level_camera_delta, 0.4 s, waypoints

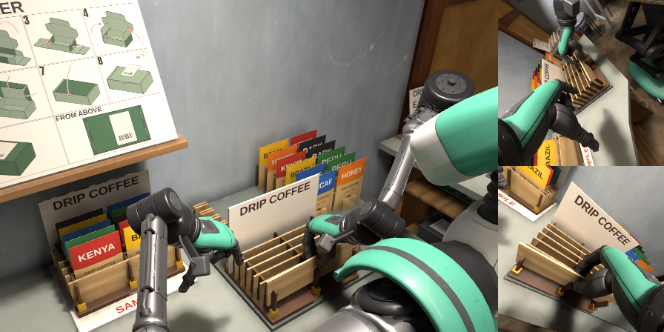R 154 667 726, -7 99 10, -52 -12 84, 9, tips 14 35 124, 23 59 126, 6 59 125, -10 42 57, -21 40 54. L -54 599 611, -10 98 14, -82 0 -58, 72, tips 15 13 123, 15 -105 124, 6 -44 75, -10 -40 66, -21 -39 59. Base. Camera 784, 1 52 85, 100 -2 0

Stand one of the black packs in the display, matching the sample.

R500494500500500500500t500500500i500500500m500500500r500499506l500500503 L500500501500501500499t500500500i500500500m500500500r500500499l500500499 B500500500
